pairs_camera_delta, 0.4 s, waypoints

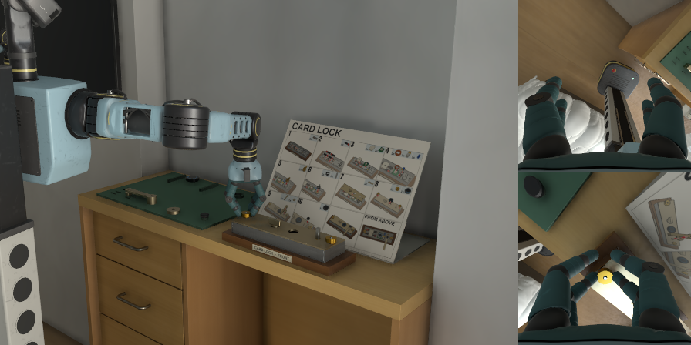R -36 92 1653, -1 94 33, 99 -3 12, 15, tips 19 -16 131, 19 16 131, -19 18 132, -19 -17 131. L -719 -182 1936, 0 96 28, 100 3 -8, 112, tips 19 66 131, 19 -66 131, -19 -66 131, -19 66 131. Base. Camera 613, 0 -96 -27

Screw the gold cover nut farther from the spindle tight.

R: position x=+1 y=+0 z=+0 rotation rx=+0.0 ry=+5.0 rz=+1.5 grip=+1 thumb thumb_x=+0 thumb_y=+0 thumb_z=+0 index index_x=+0 index_y=+0 index_z=+0 middle middle_x=+0 middle_y=-24 middle_z=-10 ring ring_x=+0 ring_y=+16 ring_z=-6 | L: position x=+0 y=+0 z=+0 rotation rx=+0.0 ry=+0.0 rz=-0.1 | base forward=+0 left=+0 turn_left=+0.0
